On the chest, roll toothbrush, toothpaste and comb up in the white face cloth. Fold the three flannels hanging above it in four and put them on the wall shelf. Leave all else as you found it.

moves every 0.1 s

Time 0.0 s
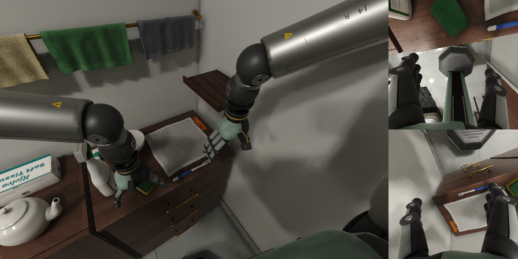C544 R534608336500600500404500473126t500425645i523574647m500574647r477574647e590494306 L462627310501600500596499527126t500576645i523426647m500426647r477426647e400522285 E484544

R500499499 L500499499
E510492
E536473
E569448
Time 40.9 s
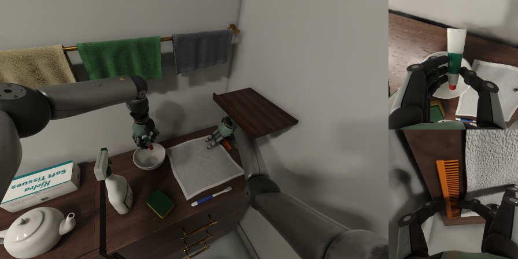C542 R544661407490597521408499461021t500478629i523597634m500517631r477585642e555614305 L450637381495599511584498554021t500521645i523482646m500482646r477484647e422541309 E492542

R498496495502500500500
R498497495502500500500i500493505
R498497496
hold
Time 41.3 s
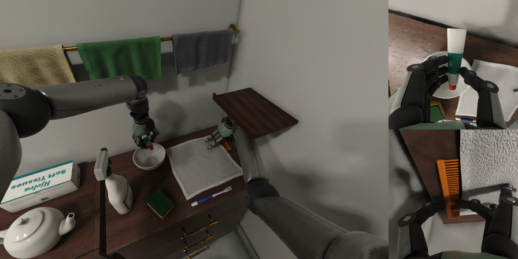C542 R543660406489597523408499461021t500478629i523592638m500517631r477584643e554616302 L450637381495599511584498554021t500521645i523482646m500482646r477484647e422541309 E492542

R500500498501500499500
R500500499
hold
hold
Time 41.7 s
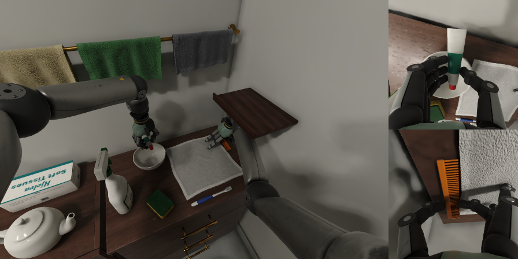C542 R543660406490597524408500461021t500478629i523591638m500517631r477584643e554616302 L450637381495599511584498554021t500521645i523482646m500482646r477484647e422541309 E492542

R498497497501500503500
R495495494501500505500
R490495489501500505500t500504499i500498501r500501499
R486495486501500504500t500503499i500499500m500496498r500503498
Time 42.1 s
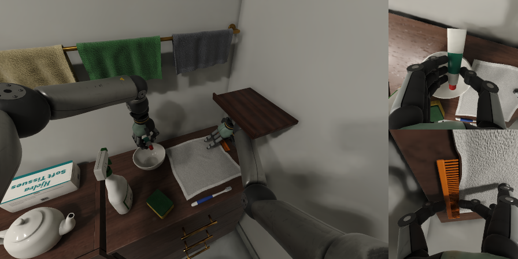C542 R540658403484596524408494461021t500478629i523589640m500517631r477584643e551618300 L450637381495599511584498554021t500521645i523482646m500482646r477484647e422541309 E492542

R483497484501501502500i500501499r500504497
R482498483501503500500i500501499r500504497
R483499482500503500500i500502499r500504498
R483499482500503500500
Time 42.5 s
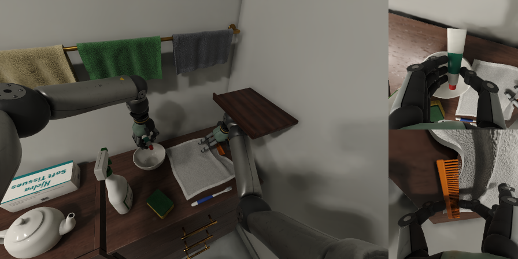C542 R533658397483595526407493464021t500478629i523589639m500517631r477588640e547623293 L450637381495599511584498554021t500521645i523482646m500482646r477484647e422541309 E492542

R483499481501504500500
R484499481501505500500r500501499
R486498481500508500500i500500499r500502498
R488497481499511501500
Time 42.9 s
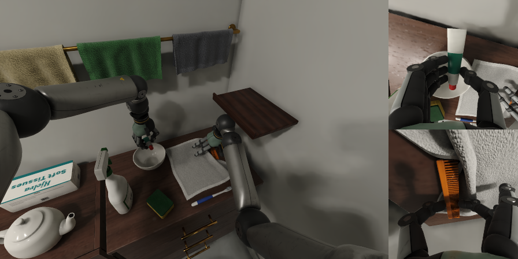C542 R526657389486595528404494472021t500478629i523590639m500517631r477590639e547628286 L450637381495599511584498554021t500521645i523482646m500482646r477484647e422542309 E492542

R489497482499512501500r500500499
R490497484499513500500
R492497485498513500500
R493496487498513501500
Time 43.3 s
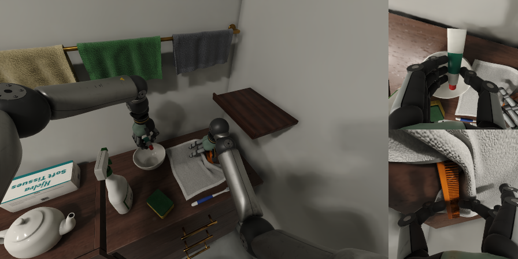C542 R521657382491595529401493492021t500478629i523590638m500517631r477590638e549630282 L450637381495599511584498554021t500521645i523482646m500482646r477484647e422542309 E492542

R494496489499513501500
R495497490499513500500
R496496491499512500500
R496496491499513501500
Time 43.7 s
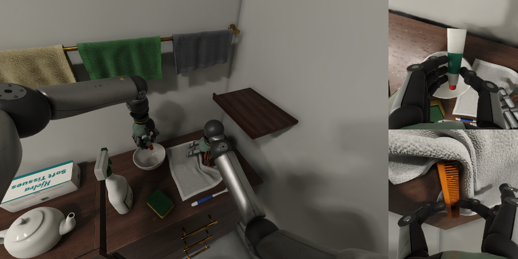C542 R519655377496596529401492512021t500478629i523590638m500517631r477590638e553631282 L450637381495599511584498554021t500521645i523482646m500482646r477484647e422542309 E492542

R497497491499513501500
R497497492499513501500e509497507
R498498492499513500500e509496508
R499499492499513500500
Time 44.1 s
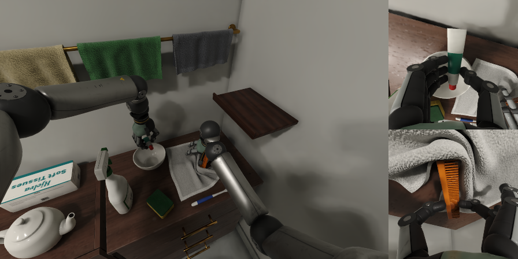C542 R518655374501596528406492532021t500478629i523590638m500517631r477590638e557630283 L450637381495599511584498554021t500521645i523482646m500482646r477484647e422542309 E492542

R500499492499513501500
R500498493500513501500
R500499493500513501500
R500499494500513501500
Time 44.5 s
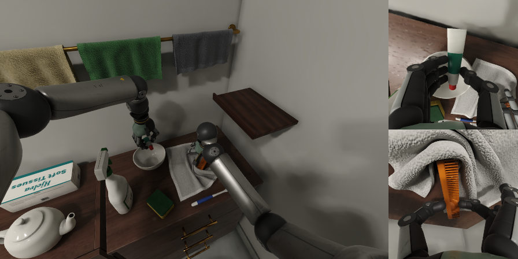C542 R518655371505596527413491548021t500478629i523590638m500517631r477590638e561630285 L450637381495599511584498554021t500521645i523482646m500482646r477484647e422542309 E492542

R499499494500513501500
R499500494500513501500
R500500494500513501500
R500500494500513501500
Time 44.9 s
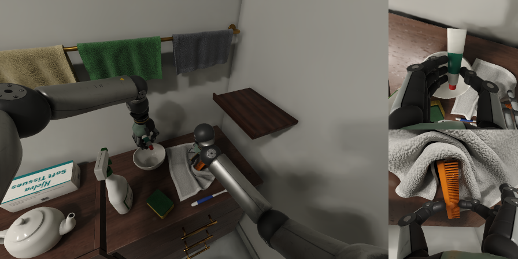C542 R518655369509596525426490566021t500478629i523590638m500517631r477590638e563629287 L450637381495599511584498554021t500521645i523482646m500482646r477484647e422542309 E492542

R500500495501513501500
R500500495500513500500
R501501494500513500500
R501501494501513501500
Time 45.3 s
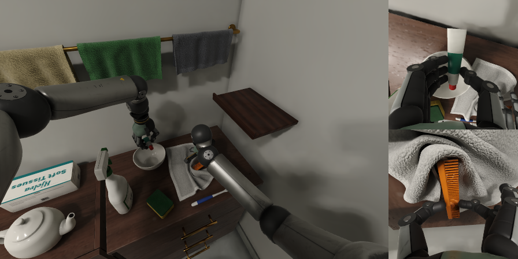C542 R518656367514596523441489580021t500478629i523590638m500517631r477590638e565627289 L450637381495599511584498554021t500521645i523482646m500482646r477484647e422542309 E492542

R501501494500513501500
R501502494500513501500
R502505494500510500500
R502507495500507500500
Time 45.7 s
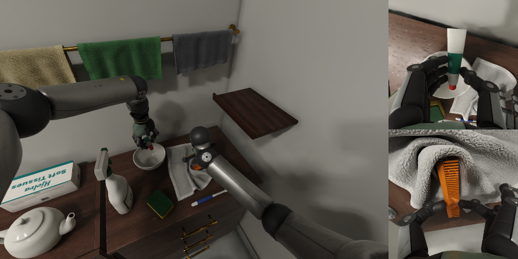C542 R518657364517596521457488589021t500478629i523590638m500517631r477590638e566626290 L450637381495599511584498554021t500521645i523482646m500482646r477484647e422542309 E492542

R501506497500504500500
R500506497500502500500
R500506498
R500504498
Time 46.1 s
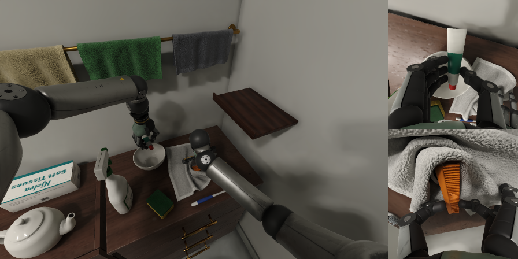C542 R519660364518596520461488591021t500478629i523590638m500517631r477590638e566627289 L450637381495599511584498554021t500521645i523482646m500482646r477484647e422542309 E492542

hold
R500500499
R500500499500501500500
hold
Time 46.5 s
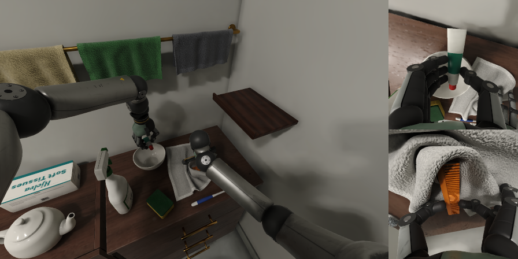C542 R519661363518596520461488591021t500478629i523590638m500517631r477590638e566627289 L450637381495599511584498554021t500521645i523482646m500482646r477484647e422542309 E492542

hold
hold
R505499501
R511499504
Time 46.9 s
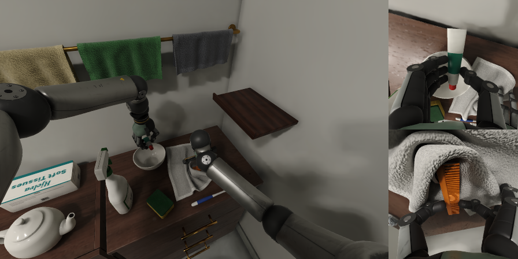C542 R520661364518596520461488592021t500478629i523590638m500517631r477590638e567627289 L450637381495599511584498554021t500521645i523482646m500482646r477484647e423542309 E492542

R516499506
R519499507
R520499507
R520497507
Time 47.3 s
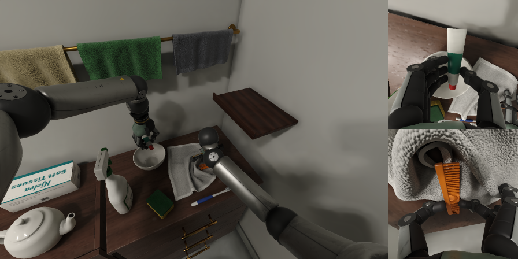C542 R528661367518596520462488592021t500478629i523590638m500517631r477590638e569627288 L450637381495599511584498554021t500521645i523482646m500482646r477484647e422542309 E492542

R518493507501499500500
R515489505502499500500
R510484503502498501500
R506480501503497501500e506496505
